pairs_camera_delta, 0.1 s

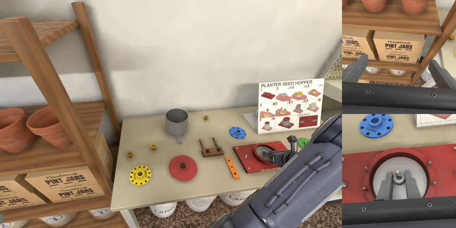R 487 196 777, -10 4 99, 99 -8 11, 20. L -459 251 342, -17 -8 98, 98 -8 17, 110. Base. Camera 1549, 0 -77 -64

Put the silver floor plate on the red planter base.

R: position x=+0 y=+0 z=+1 rotation rx=+0.0 ry=+0.0 rz=-0.1 grip=+18 | L: position x=+0 y=+0 z=+0 | base forward=+0 left=+0 turn_left=+0.0
